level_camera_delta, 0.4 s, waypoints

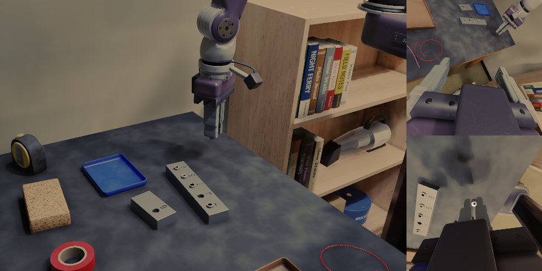R 41 416 843, 2 100 2, 43 -2 90, 11. L 379 275 627, -80 55 23, 4 -33 94, 94. Camera 1302, 2 46 89, 100 -5 0

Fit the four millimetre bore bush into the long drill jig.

R485502380499470500489 L500500500500500500500
